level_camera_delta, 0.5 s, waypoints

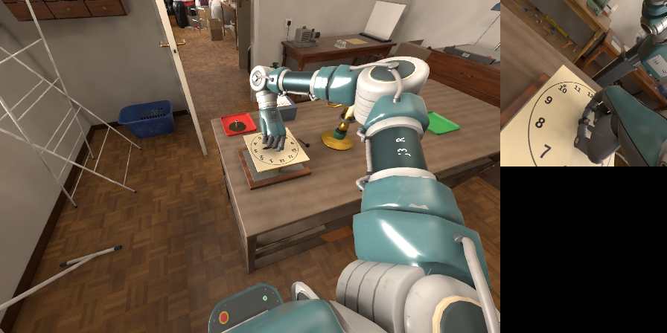R 84 418 437, -3 100 -3, 30 -2 -95, 3, tips 18 34 107, 18 59 108, 6 45 63, -11 43 56, -22 41 51. Base. Head -20 50. Camera 1357, 0 77 64, 100 0 0

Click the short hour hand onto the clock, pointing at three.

R501507499500503500497t504528480i507472477m500500500r500500500l500500500 B500500500
